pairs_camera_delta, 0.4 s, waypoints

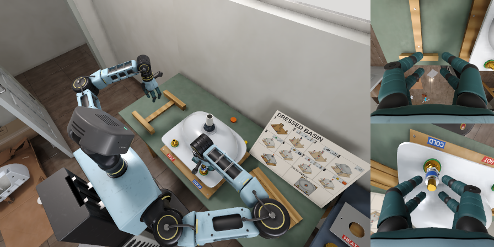R 96 188 880, 15 48 86, -85 -38 36, 35, tips 18 -26 131, 19 26 131, -19 21 130, -19 -21 130. L -183 -156 1068, 7 59 81, 68 56 -47, 34, tips 18 25 131, 19 -25 131, -19 -25 131, -19 24 131. Base. Camera 1013, -7 -58 -81

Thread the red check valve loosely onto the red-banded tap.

R: position x=+0 y=-10 z=-13 rotation rx=+0.0 ry=+0.0 rz=-0.3 grip=-1 thumb thumb_x=+1 thumb_y=+0 thumb_z=+0 index index_x=+0 index_y=+0 index_z=+0 middle middle_x=+0 middle_y=+3 middle_z=+1 ring ring_x=+0 ring_y=-3 ring_z=+1 | L: position x=+0 y=+0 z=+0 grip=-1 thumb thumb_x=+0 thumb_y=+0 thumb_z=+0 index index_x=+0 index_y=+0 index_z=+0 middle middle_x=+0 middle_y=+0 middle_z=+0 ring ring_x=+0 ring_y=+0 ring_z=+0 | base forward=+0 left=+0 turn_left=+0.0
